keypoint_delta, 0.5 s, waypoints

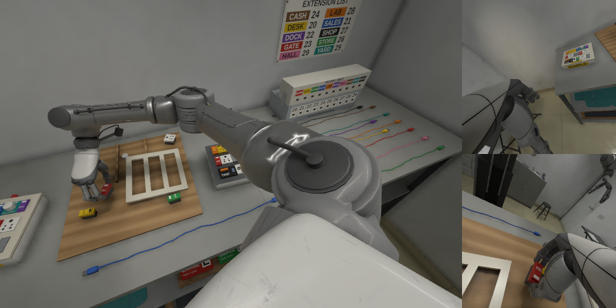R -415 551 370, -1 100 0, -3 0 -100, 41, tips 14 21 134, 26 78 135, 7 78 135, -11 45 62. L -619 333 -312, 0 100 0, 79 0 -61, 104, tips 9 10 133, 25 -112 135, 6 -113 135, -11 -113 131. Base. Head -52 46. Camera 641, 0 72 70, 100 0 0

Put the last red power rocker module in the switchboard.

R614479547498501485506501514t501510498i499494499m500494499r500501499 L501499501500501499500501499 B500500500 E501500
